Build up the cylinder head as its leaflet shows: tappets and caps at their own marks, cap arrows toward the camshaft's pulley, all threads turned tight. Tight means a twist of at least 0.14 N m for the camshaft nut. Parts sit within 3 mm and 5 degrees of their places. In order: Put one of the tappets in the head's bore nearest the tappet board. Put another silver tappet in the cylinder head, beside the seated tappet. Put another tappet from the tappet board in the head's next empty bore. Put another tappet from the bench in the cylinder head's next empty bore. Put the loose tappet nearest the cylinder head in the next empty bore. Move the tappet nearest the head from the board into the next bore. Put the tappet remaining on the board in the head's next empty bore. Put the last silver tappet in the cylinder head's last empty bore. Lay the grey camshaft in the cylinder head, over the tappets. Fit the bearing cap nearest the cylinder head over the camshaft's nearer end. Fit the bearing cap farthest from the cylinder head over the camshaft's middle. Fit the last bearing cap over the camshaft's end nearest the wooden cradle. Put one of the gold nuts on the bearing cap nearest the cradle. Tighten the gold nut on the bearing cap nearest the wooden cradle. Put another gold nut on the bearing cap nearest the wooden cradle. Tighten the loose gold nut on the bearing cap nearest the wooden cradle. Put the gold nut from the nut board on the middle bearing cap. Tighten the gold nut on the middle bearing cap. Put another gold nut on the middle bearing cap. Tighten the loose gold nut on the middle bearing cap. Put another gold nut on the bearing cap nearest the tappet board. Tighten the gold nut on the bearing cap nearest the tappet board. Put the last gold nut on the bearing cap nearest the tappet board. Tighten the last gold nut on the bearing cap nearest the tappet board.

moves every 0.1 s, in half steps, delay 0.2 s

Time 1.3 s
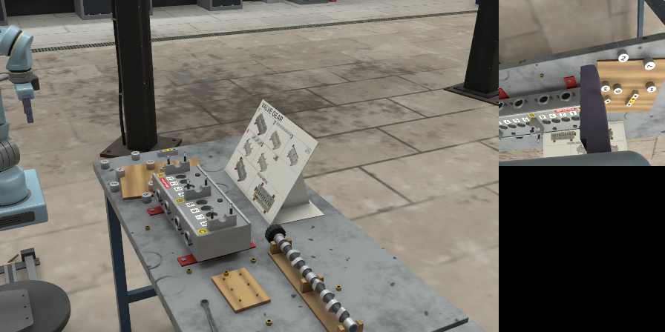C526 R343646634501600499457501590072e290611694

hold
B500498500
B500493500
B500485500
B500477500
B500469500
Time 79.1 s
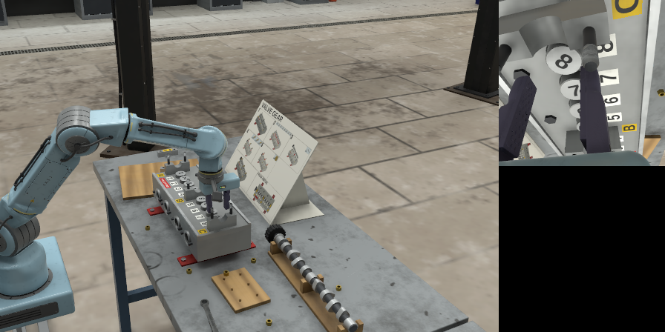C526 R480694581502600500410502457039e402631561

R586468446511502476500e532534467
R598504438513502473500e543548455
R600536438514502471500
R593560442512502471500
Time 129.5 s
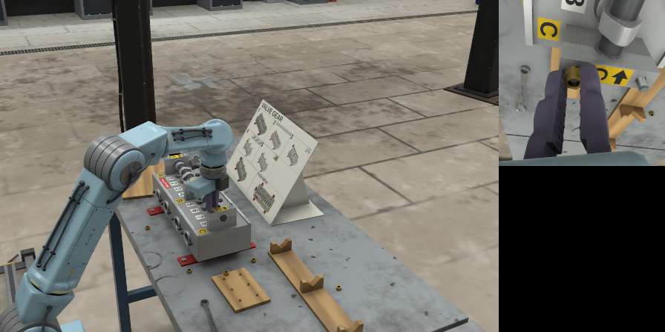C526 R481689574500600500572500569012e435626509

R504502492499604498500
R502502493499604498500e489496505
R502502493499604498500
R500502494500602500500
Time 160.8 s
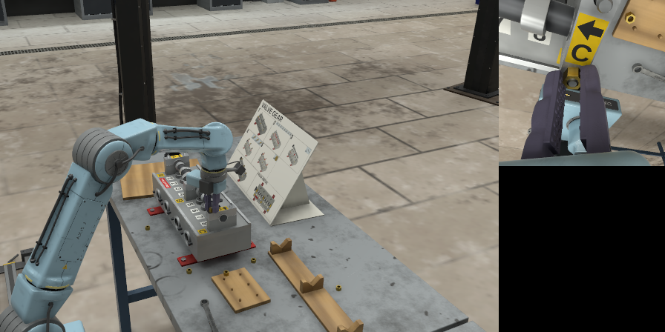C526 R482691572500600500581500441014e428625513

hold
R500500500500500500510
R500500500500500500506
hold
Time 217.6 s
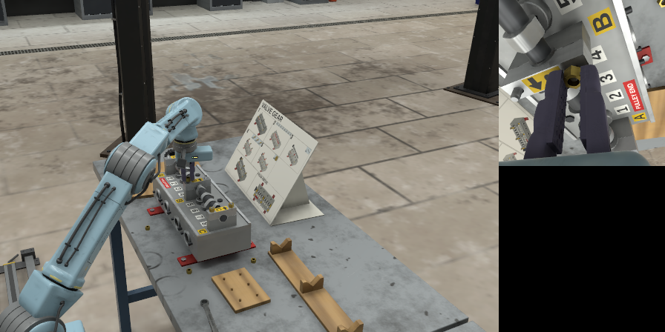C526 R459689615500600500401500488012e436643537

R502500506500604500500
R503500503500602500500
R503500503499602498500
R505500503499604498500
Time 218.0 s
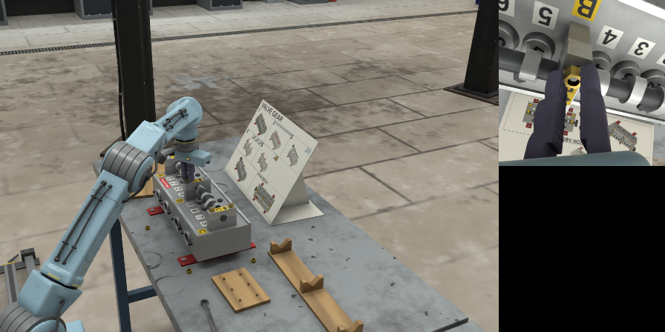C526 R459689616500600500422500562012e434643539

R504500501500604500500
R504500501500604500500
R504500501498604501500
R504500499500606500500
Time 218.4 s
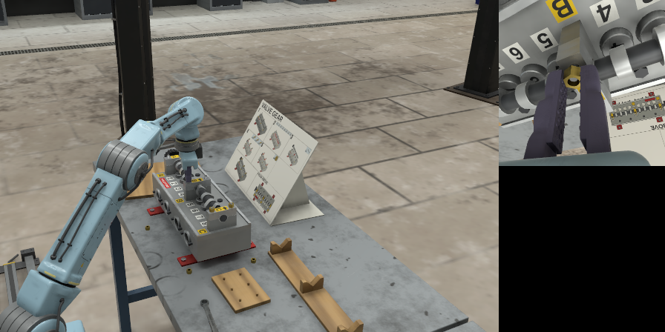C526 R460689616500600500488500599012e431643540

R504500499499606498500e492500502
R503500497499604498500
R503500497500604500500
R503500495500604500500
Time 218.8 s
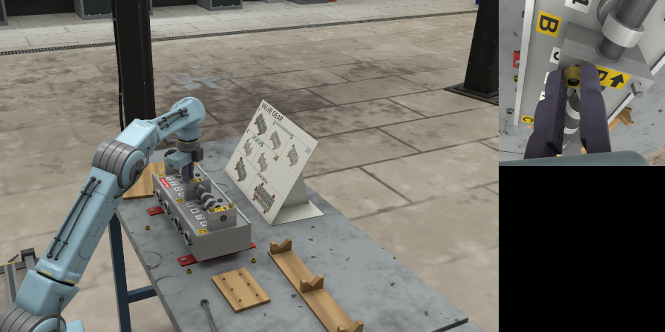C526 R461689616500600500562500579012e429643542

R501500496499606498500
R501500496499604498500
R501500496499604498500
R499500496499590498500
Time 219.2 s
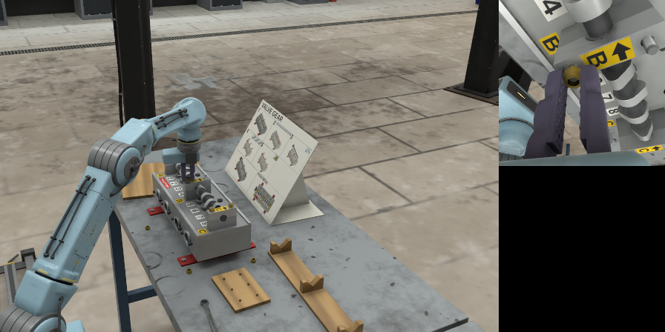C526 R462689615500600500599500512012e426642542

R499500498500566500500
R499500498500538500500
hold
hold
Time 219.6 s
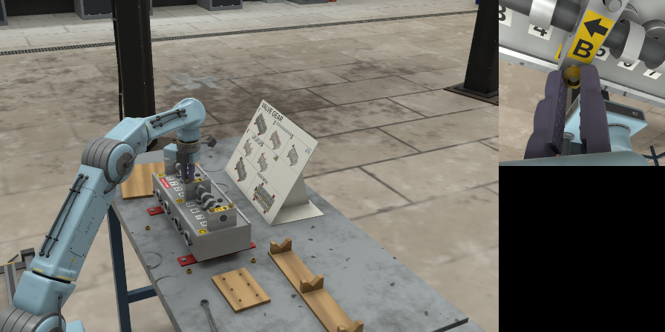C526 R462689614499600500586500449012e422641543

hold
R500500500500500500510
R500500500500500500508
hold
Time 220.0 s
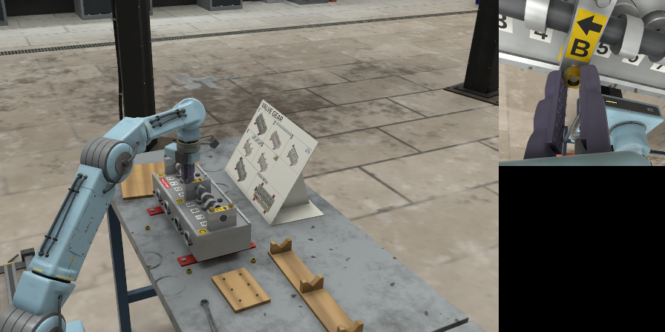C526 R461690614499600500582500443012e422641543

hold
R503500501500490500500
R506500500500474500500
R508500500500448500500
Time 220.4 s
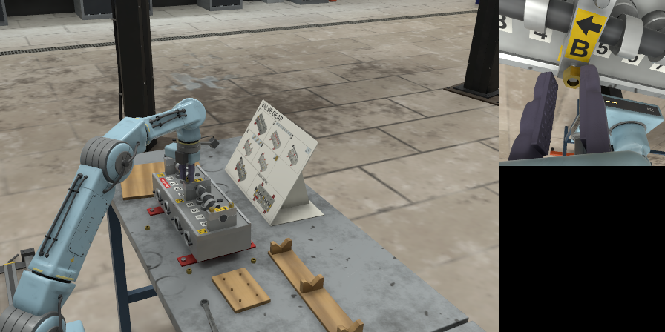C526 R462689614500600500583500444020e422641543

R505500503500420500500e521504493
R502500508500402500500
R501500510501396502500
R499500509501398502500
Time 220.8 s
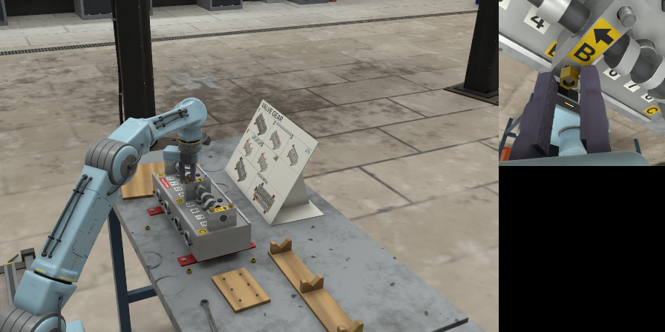C526 R463689614500600500599500487020e425642543

R496502508501396502500
R494500508501398502500
R494500508500396500500
R494500506500396500500
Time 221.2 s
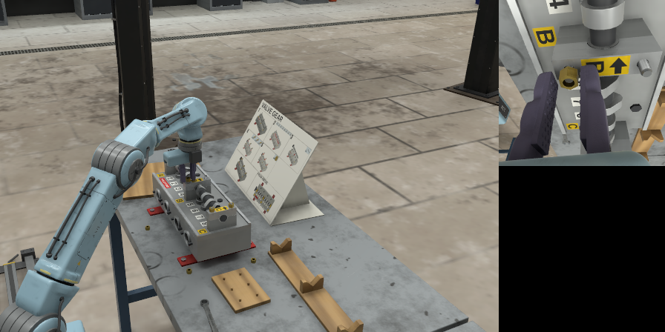C526 R462690616500600500580500560020e428644542

R490500503500398500500
R492500500501396502500
R491500499501394502500
R491500499500392500500
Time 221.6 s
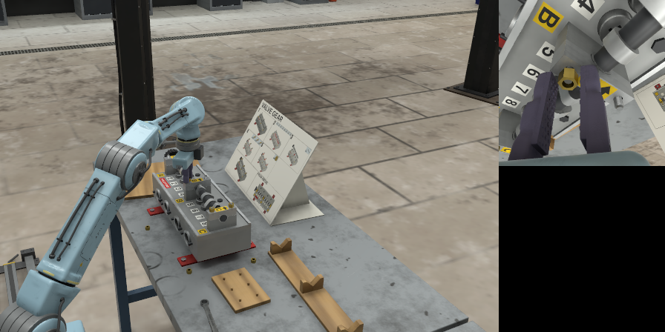C526 R461689617500600500515500599020e430644542

R491500497500392500500e514500490
R492500494500392500500e517498486
R494500494501392502500
R494498494501398502500
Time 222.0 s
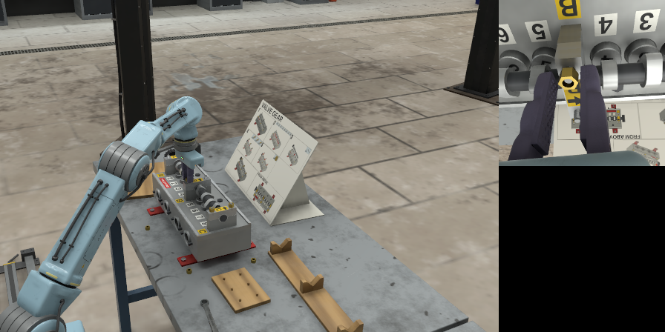C526 R459690617500600500437500578020e432644540

R498500492500398500500
R500500492500396500500
R500500492501396502500
R501500491501398502500
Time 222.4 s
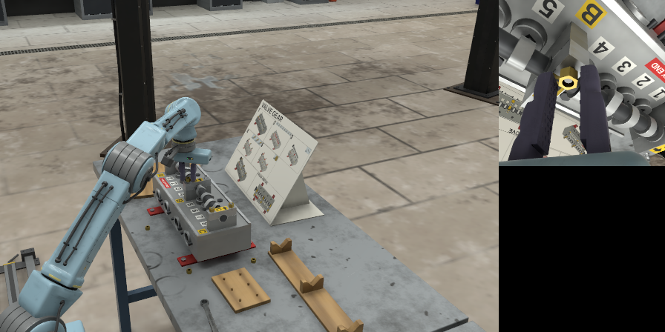C526 R458689615500600500401500511020e435643538

R503500491500398500500
R506500492502400499500
R505500494501400502500e524508488
R507500496501402502500
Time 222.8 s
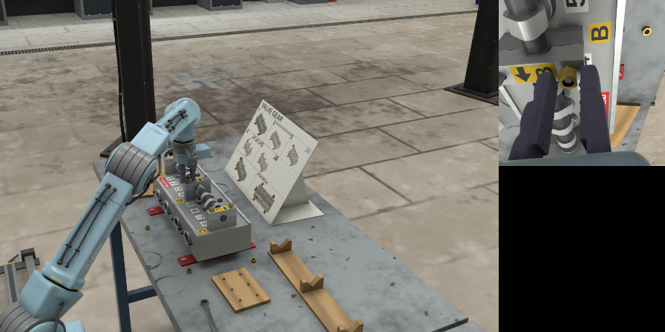C526 R458689613500600500421500438020e437643535

R508500500501410502500
R505500503500432500500
R504500505500456500500
hold
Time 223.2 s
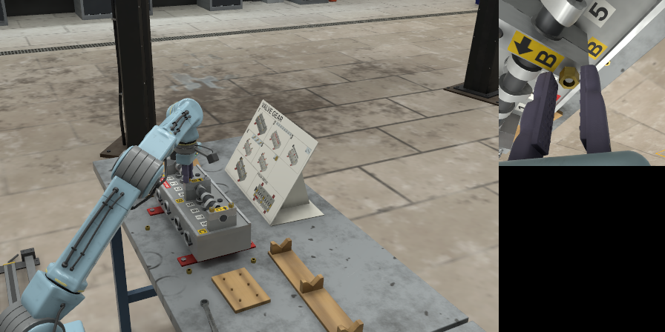C526 R460689612500600500478500402020e441644534

R500500500500496500500
R500500500
hold
R500500500500500500480
hold
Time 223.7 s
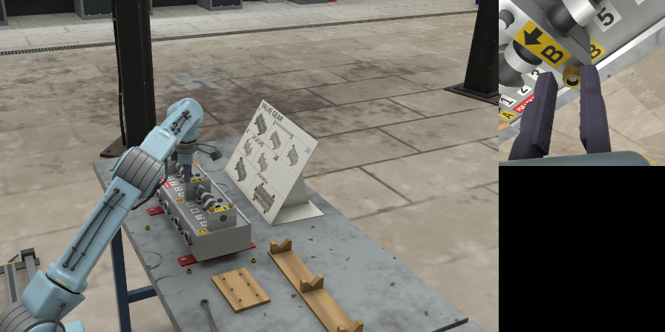C526 R460689613500600500492500400020e441645534

hold
hold
hold
hold
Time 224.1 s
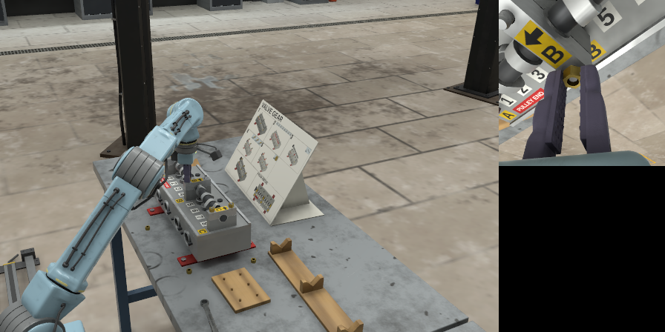C526 R460689613500600500492500400012e441645534

R500500500500506500500
R500500500500522500500
R498500501500546500500
R496500501500572500500
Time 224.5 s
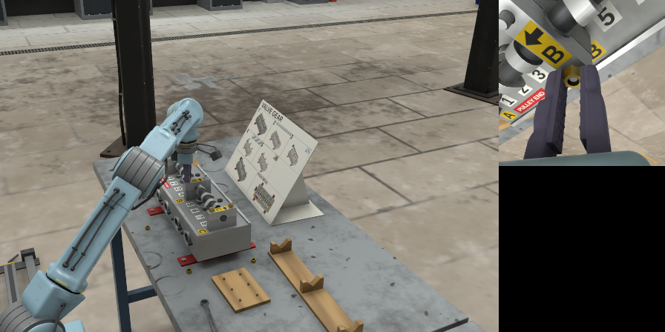C526 R460689613500600500490500400012e441645534

R497500503500590500500
R497500503499598498500
R497500503499600498500
R499500503499600498500
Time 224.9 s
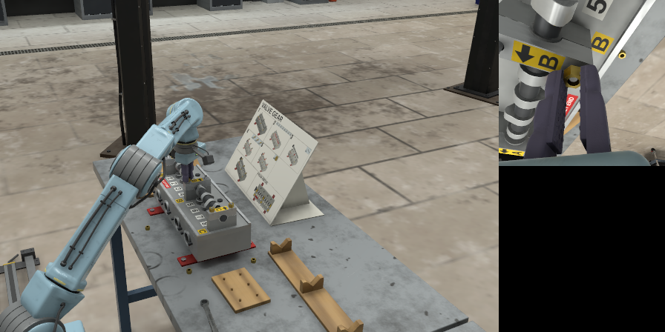C526 R460689613500600500444500417012e439644535

R499500504497602499500
R499500504498602501500
R501500504499602498500
R501500504499604498500
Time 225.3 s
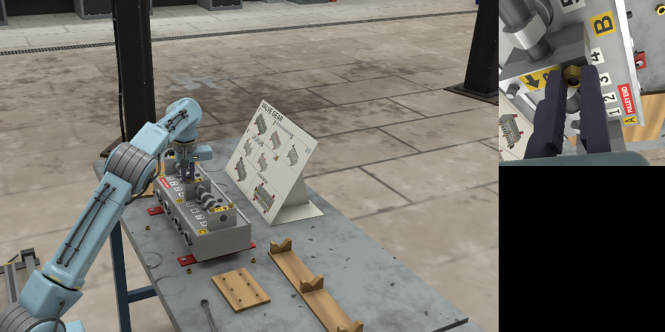C526 R459690614500600500402500479012e436643537

R501500504500604500500
R503500503498604501500
R503500503497604499500
R504500501499602498500
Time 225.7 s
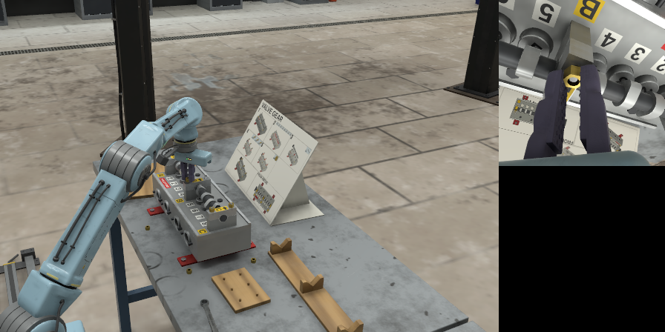C526 R459690616500600501415500553012e433643539

R504500501499604498500
R504500501500604500500
R504500499500602500500
R504500499500602500500e495500504
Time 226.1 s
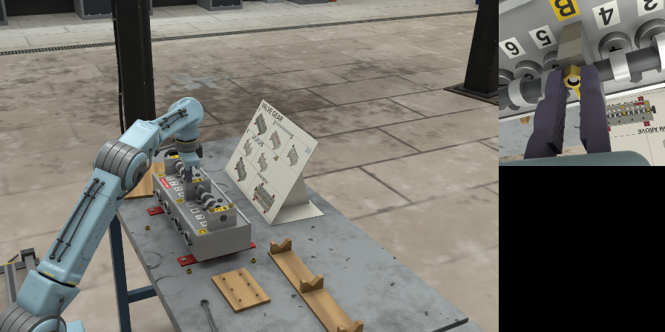C526 R460690616500600500479500598012e430643541

R503500497500602500500
R503500497500604500500
R503500497499604498500
R503500495499604498500
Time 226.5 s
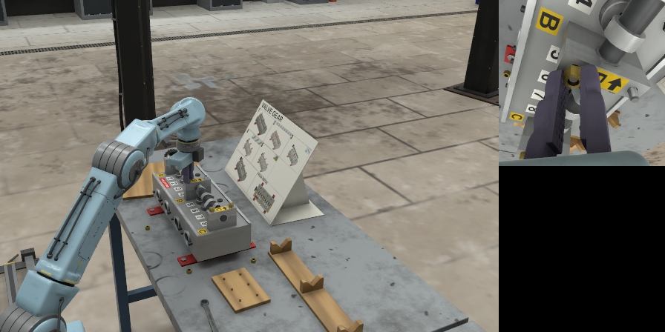C526 R461690616500600500553500585012e428643542

R503500495500604500500
R501500496500602500500
R501500496499602498500
R501500496499600498500
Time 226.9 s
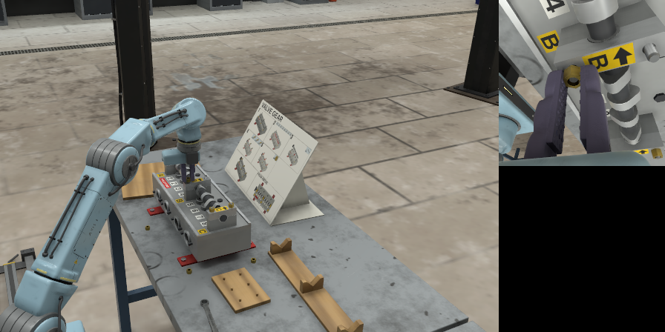C526 R462690615500600500598500522012e425642543

R501500496499578498500e492496500
R499500498499554498500
R502500499500530500500
hold
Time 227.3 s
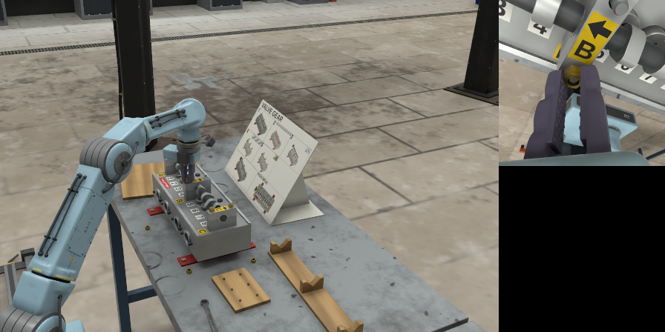C526 R462690614500600500589500454012e422641543

hold
R503500501499500498510
R503500501499500498508
hold
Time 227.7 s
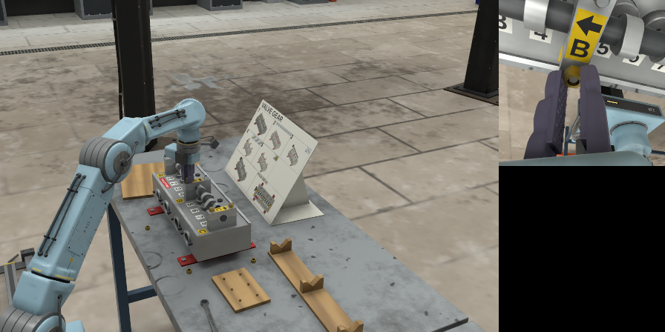C526 R461690614499600500582500443012e421641543

R500500500500498500500
R500500500500496500500
R504500499500484500500
R508500498500466500500
